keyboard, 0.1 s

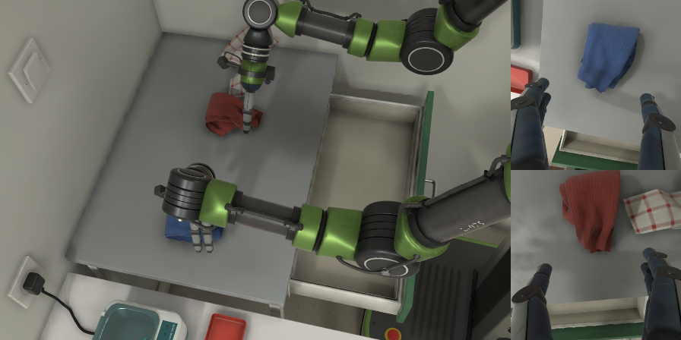R -74 1050 821, -5 100 2, 26 0 97, 126, tips 0 -75 145, 12 74 146, -12 74 147. L -177 1047 528, -2 100 1, 3 -1 100, 126, tips 0 76 146, 12 -74 147, -12 -74 146. Base. Camera 1277, -6 85 52, 100 7 0

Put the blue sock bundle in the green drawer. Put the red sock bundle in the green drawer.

R> a13 f2 w5 e1 l1 L> a9 f2 w5 e1
